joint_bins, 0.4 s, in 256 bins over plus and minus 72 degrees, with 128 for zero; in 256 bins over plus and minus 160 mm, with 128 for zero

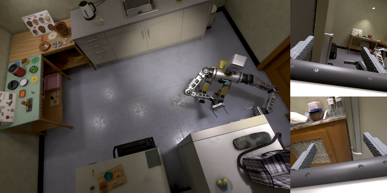R joints 72 31 -102 123 -31 -60 -80, 455 50 87, 80 60 0, 60 -80 0, 110. L joints 5 71 5 113 -16 37 -79, 451 249 250, 51 -83 21, -85 -52 0, 110. Torso joints 222. Base. Camera 1017 -427 1795, -30 -22 -93, -28 95 -13

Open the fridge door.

128 128 128 128 128 128 128 255 127 128 129 128 128 128 128 255 128 135 128 121
